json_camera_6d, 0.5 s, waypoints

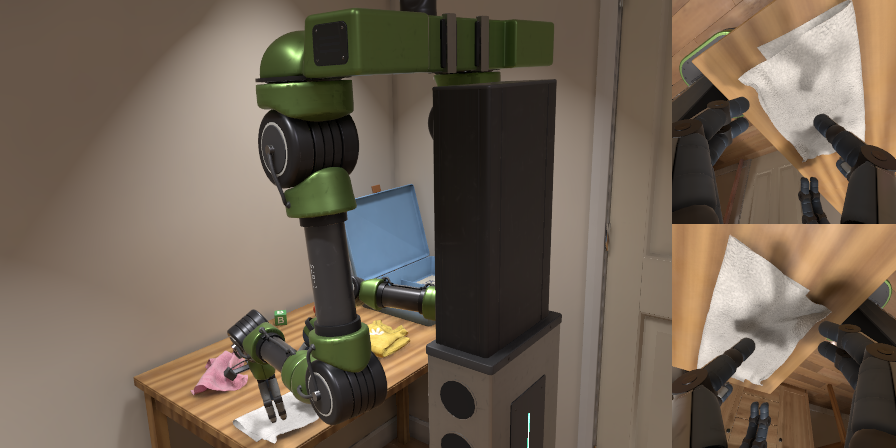R -40 381 1455, -3 100 6, 99 4 -17, 64, tips 0 -39 145, 12 43 147, -12 43 147. L -140 411 1352, 23 92 32, -23 -27 94, 66, tips 0 39 145, 12 -43 147, -12 -44 147. Base. Camera 782, -5 -97 -24
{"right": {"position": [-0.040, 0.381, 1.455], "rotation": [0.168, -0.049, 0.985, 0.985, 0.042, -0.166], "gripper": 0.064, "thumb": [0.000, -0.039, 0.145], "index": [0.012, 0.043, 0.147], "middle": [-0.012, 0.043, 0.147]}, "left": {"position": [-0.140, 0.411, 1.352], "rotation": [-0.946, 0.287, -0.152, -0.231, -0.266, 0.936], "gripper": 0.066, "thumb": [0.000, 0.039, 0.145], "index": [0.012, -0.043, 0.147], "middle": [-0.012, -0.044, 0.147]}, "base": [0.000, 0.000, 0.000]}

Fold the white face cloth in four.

{"right": {"position": [-0.022, 0.374, 1.456], "rotation": [0.042, -0.154, 0.987, 0.999, 0.033, -0.037], "gripper": 0.059, "thumb": [0.000, -0.036, 0.146], "index": [0.012, 0.038, 0.147], "middle": [-0.012, 0.038, 0.147]}, "left": {"position": [-0.143, 0.411, 1.333], "rotation": [-0.987, 0.151, -0.057, -0.101, -0.299, 0.949], "gripper": 0.049, "thumb": [0.000, 0.032, 0.144], "index": [0.012, -0.035, 0.146], "middle": [-0.012, -0.036, 0.146]}, "base": [0.000, 0.000, 0.000]}
